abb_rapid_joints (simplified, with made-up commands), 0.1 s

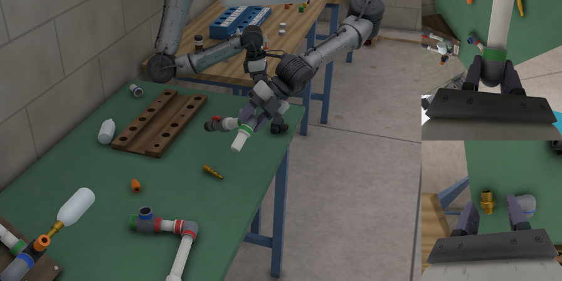R joints 11 25 -73 137 16 -103 6, 187 -25 906, 9 20 -98, 96 -27 4, 50. L joints 74 3 -91 59 102 -41 -136, 625 -145 1021, 13 -69 -72, 6 73 -68, 34. Torso joints 451. Base. Camera 1818 -355 1730, -84 7 -53, 10 99 -3
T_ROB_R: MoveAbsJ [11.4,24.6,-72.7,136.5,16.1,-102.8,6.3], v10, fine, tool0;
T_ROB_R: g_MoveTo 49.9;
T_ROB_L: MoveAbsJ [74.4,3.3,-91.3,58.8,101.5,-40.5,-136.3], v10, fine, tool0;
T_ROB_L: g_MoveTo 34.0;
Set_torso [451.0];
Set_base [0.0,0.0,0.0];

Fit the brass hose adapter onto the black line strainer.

T_ROB_R: MoveAbsJ [8.7,23.8,-72.0,136.6,14.0,-100.8,10.1], v150, fine, tool0;
T_ROB_L: MoveAbsJ [74.4,3.2,-91.1,58.6,101.8,-40.6,-136.5], v10, fine, tool0;
T_ROB_L: g_MoveTo 0.0;
Set_base [0.2,-0.1,0.0];
